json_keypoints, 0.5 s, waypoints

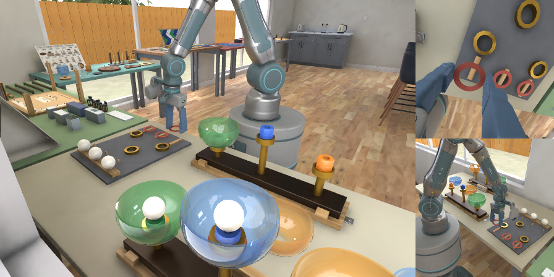R 430 -90 82, 6 -9 -99, 47 -88 11, 58. Base. Camera 737 805 484, -43 -79 -44, -88 47 1
{"arm": {"points": [422.3, -78.6, 201.0, 411.4, -55.5, 77.4, 447.9, -124.3, 86.2]}, "base": [0.0, 0.0, 0.000]}

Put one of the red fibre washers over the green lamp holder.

{"arm": {"points": [401.9, -8.2, 292.3, 387.7, 11.3, 169.0, 433.8, -46.8, 177.1]}}
